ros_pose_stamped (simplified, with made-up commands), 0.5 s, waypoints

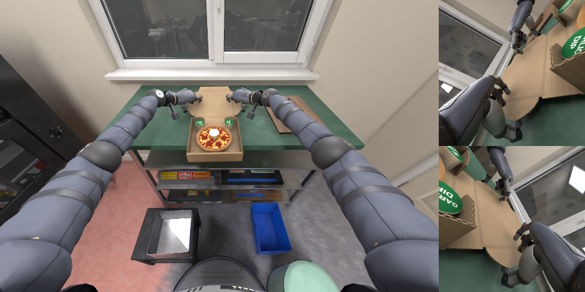R 820 -81 36, 55 16 -82, 42 79 44, 38, tips 16 10 114, 15 84 115, 6 44 74, -10 40 66, -21 39 60. L 821 133 32, 55 -16 -82, -42 80 -43, 38, tips 15 -10 114, 15 -83 115, 6 -44 74, -10 -40 66, -21 -40 59. Base. Head 0 46. Camera 131 0 442, 70 0 -72, 0 -100 0
right_pose: {position: {x: 0.8204, y: -0.0811, z: 0.0357}, orientation: {x: 0.275, y: 0.913, z: 0.165, w: 0.253}}
right_gripper: {position: 0.0384}
right_thumb: {thumb_x: 0.0155, thumb_y: 0.0104, thumb_z: 0.1141}
right_index: {index_x: 0.0152, index_y: 0.0836, index_z: 0.1150}
right_middle: {middle_x: 0.0064, middle_y: 0.0439, middle_z: 0.0744}
right_ring: {ring_x: -0.0101, ring_y: 0.0404, ring_z: 0.0658}
right_little: {little_x: -0.0210, little_y: 0.0391, little_z: 0.0597}
left_pose: {position: {x: 0.8205, y: 0.1325, z: 0.0320}, orientation: {x: -0.275, y: 0.914, z: -0.162, w: 0.252}}
left_gripper: {position: 0.0381}
left_thumb: {thumb_x: 0.0149, thumb_y: -0.0101, thumb_z: 0.1137}
left_index: {index_x: 0.0150, index_y: -0.0829, index_z: 0.1145}
left_middle: {middle_x: 0.0063, middle_y: -0.0435, middle_z: 0.0743}
left_ring: {ring_x: -0.0100, ring_y: -0.0402, ring_z: 0.0658}
left_little: {little_x: -0.0212, little_y: -0.0395, little_z: 0.0593}
base: {forward: 0.0000, left: 0.0000, turn_left: 0.000}
head: {pan: 0.000, tilt: 0.800}

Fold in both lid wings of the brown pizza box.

right_pose: {position: {x: 0.8214, y: -0.0788, z: 0.0325}, orientation: {x: 0.272, y: 0.913, z: 0.170, w: 0.251}}
right_gripper: {position: 0.0361}
right_thumb: {thumb_x: 0.0145, thumb_y: 0.0104, thumb_z: 0.1141}
right_index: {index_x: 0.0162, index_y: 0.0774, index_z: 0.1076}
right_middle: {middle_x: 0.0064, middle_y: 0.0440, middle_z: 0.0744}
right_ring: {ring_x: -0.0101, ring_y: 0.0403, ring_z: 0.0654}
right_little: {little_x: -0.0210, little_y: 0.0389, little_z: 0.0595}
left_pose: {position: {x: 0.8200, y: 0.1301, z: 0.0296}, orientation: {x: -0.276, y: 0.913, z: -0.166, w: 0.250}}
left_gripper: {position: 0.0294}
left_thumb: {thumb_x: 0.0159, thumb_y: -0.0161, thumb_z: 0.1067}
left_index: {index_x: 0.0160, index_y: -0.0779, index_z: 0.1075}
left_middle: {middle_x: 0.0063, middle_y: -0.0435, middle_z: 0.0744}
left_ring: {ring_x: -0.0100, ring_y: -0.0402, ring_z: 0.0659}
left_little: {little_x: -0.0209, little_y: -0.0396, little_z: 0.0593}
